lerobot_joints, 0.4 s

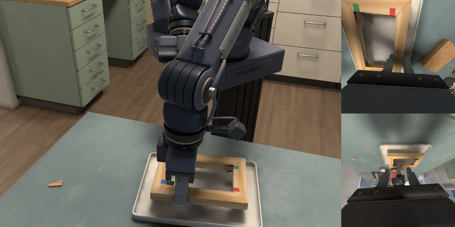R joints -62 66 1 75 -40 19 37, 374 380 955, 36 55 -75, -84 55 0, 46. L joints 39 44 5 69 -23 56 -66, 484 538 846, 1 0 -100, 65 76 1, 25. Torso joints 516. Camera 761 927 1316, -46 -71 -53, -84 54 0
{"right_j1.pos": -62.1, "right_j2.pos": 65.5, "right_j3.pos": 0.7, "right_j4.pos": 75.5, "right_j5.pos": -39.7, "right_j6.pos": 18.9, "right_j7.pos": 37.1, "right_grip.pos": 42, "left_j1.pos": 39.3, "left_j2.pos": 44.2, "left_j3.pos": 4.9, "left_j4.pos": 69.2, "left_j5.pos": -23.4, "left_j6.pos": 55.8, "left_j7.pos": -65.8, "left_grip.pos": 23, "t1.pos": 515.6}

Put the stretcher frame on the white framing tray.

{"right_j1.pos": -62.1, "right_j2.pos": 65.6, "right_j3.pos": 0.8, "right_j4.pos": 75.3, "right_j5.pos": -39.6, "right_j6.pos": 19.1, "right_j7.pos": 37.1, "right_grip.pos": 42, "left_j1.pos": 39.3, "left_j2.pos": 44.6, "left_j3.pos": 4.7, "left_j4.pos": 69.2, "left_j5.pos": -23.5, "left_j6.pos": 55.6, "left_j7.pos": -65.7, "left_grip.pos": 0, "t1.pos": 515.6}
